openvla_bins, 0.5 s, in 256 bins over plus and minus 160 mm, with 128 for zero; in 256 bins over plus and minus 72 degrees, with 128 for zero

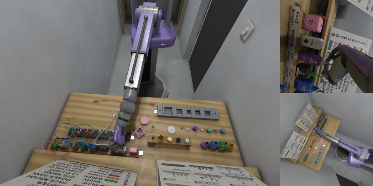R -161 286 723, -75 62 23, 43 73 -53, 0, tips 17 37 104, 19 58 103, 7 33 70, -8 29 64, -17 31 57. Base. Camera 891, -2 -55 -83

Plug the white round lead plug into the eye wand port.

128 125 124 128 128 128 0 126 120 135 126 135 135 128 128 128 128 128 128 128 128 127 128 128 128
